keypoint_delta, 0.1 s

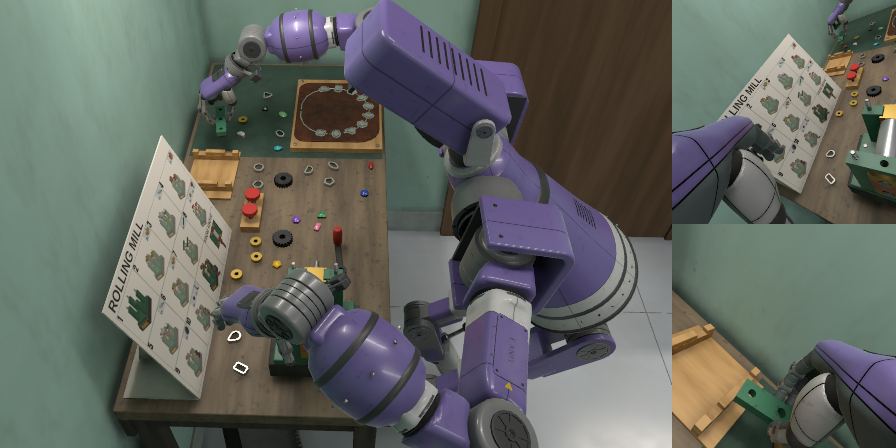R -297 1001 1264, 0 100 0, -99 0 -15, 18, tips 15 30 124, 23 64 125, 7 64 125, -10 43 55. L -118 823 513, 0 100 0, 75 0 -66, 96, tips 15 12 123, 21 -106 124, 4 -106 125, -13 -107 122. Base. Camera 1095, 0 74 67, 100 1 0

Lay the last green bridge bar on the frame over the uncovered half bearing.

R506496487485500498515500502t502523492i498487496m499489495r500500500 L500500500 B500500500
